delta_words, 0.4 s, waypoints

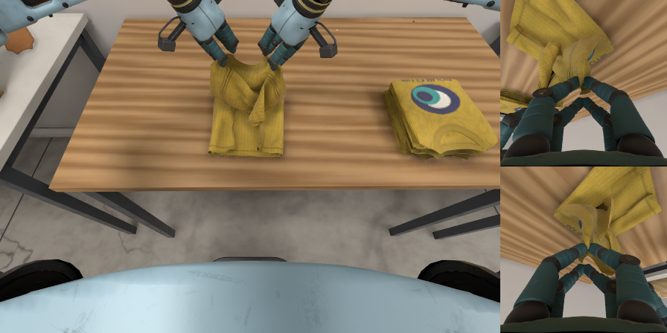R 53 311 436, -29 91 30, -71 0 -70, 0, tips 18 -2 131, 19 14 131, -19 5 132, -19 -4 133. L -57 311 446, 32 91 27, -65 0 76, 0, tips 18 6 132, 19 -10 132, -19 -5 132, -19 5 133. Base. Head 0 62. Camera 493, 0 89 46, 100 0 0

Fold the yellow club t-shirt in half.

R up 2 near 3 tipaway 0t500526482i500460473m500461468r500541466 L up 2 near 3 tipaway 0t500470480i500541470m500541467r500459466 B500500500
